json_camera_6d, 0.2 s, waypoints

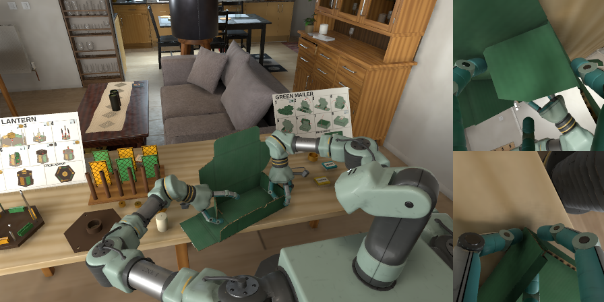R 222 192 1109, 14 94 31, -74 31 -59, 15, tips 0 -16 143, 18 10 145, -5 8 140. L -7 192 1050, 75 30 59, -41 -49 77, 111, tips 0 64 146, 55 -32 147, -55 -32 147. Base. Camera 1605, 1 -83 -56
{"right": {"position": [0.222, 0.192, 1.109], "rotation": [0.653, 0.150, -0.742, -0.744, 0.310, -0.592], "gripper": 0.015, "thumb": [0.000, -0.016, 0.143], "index": [0.018, 0.010, 0.145], "middle": [-0.005, 0.008, 0.140]}, "left": {"position": [-0.007, 0.192, 1.050], "rotation": [-0.521, 0.819, 0.241, -0.411, -0.488, 0.770], "gripper": 0.111, "thumb": [0.000, 0.064, 0.146], "index": [0.055, -0.032, 0.147], "middle": [-0.055, -0.032, 0.147]}, "base": [0.000, 0.000, 0.000]}

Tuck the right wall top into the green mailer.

{"right": {"position": [0.221, 0.192, 1.110], "rotation": [0.652, 0.150, -0.743, -0.745, 0.310, -0.591], "gripper": 0.012, "thumb": [0.000, -0.017, 0.143], "index": [0.015, 0.009, 0.143], "middle": [-0.006, 0.006, 0.140]}, "left": {"position": [-0.006, 0.203, 1.055], "rotation": [-0.529, 0.807, 0.260, -0.397, -0.507, 0.765], "gripper": 0.126, "thumb": [0.000, 0.055, 0.147], "index": [0.089, -0.032, 0.136], "middle": [-0.055, -0.032, 0.147]}, "base": [0.000, 0.000, 0.000]}
